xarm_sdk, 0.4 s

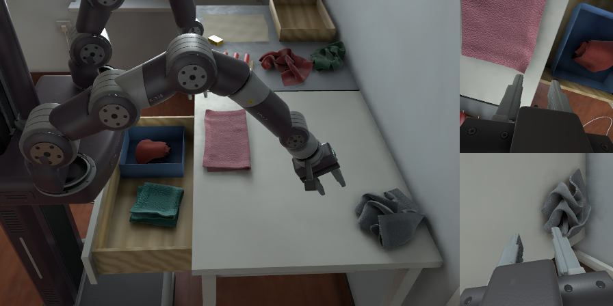R 677 -140 249, 54 5 -84, 84 0 54, 44. L 341 276 240, 7 1 -100, -99 -11 -7, 39. Base. Camera 377 -855 1015, 5 74 -67, 100 -4 2
right.set_servo_cartesian([677.4, -139.7, 248.8, 147.1, -2.5, 91.8])
right.set_gripper_position(400)
left.set_servo_cartesian([340.8, 275.8, 239.7, -176.2, 0.0, -83.7])
left.set_gripper_position(351)
base.move(0.0, 0.0, 0.0)

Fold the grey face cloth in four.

right.set_servo_cartesian([687.1, -176.8, 248.8, 147.2, -0.2, 90.3])
left.set_servo_cartesian([340.8, 276.0, 239.6, -176.2, -0.1, -83.7])
base.move(0.1, 0.0, 0.0)
